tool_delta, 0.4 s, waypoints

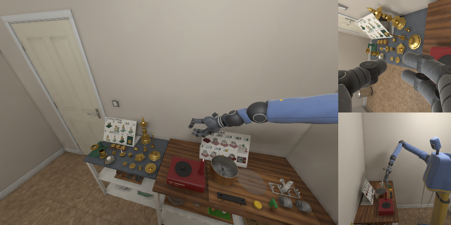R 155 456 581, -62 62 48, 66 74 -11, 23, tips 0 -24 176, 15 22 178, -15 22 178. Base. Camera 1760, 0 50 87, 100 0 0

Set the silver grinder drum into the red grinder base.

R492630508485521546501t500500500i500500500m500500500 B500500500
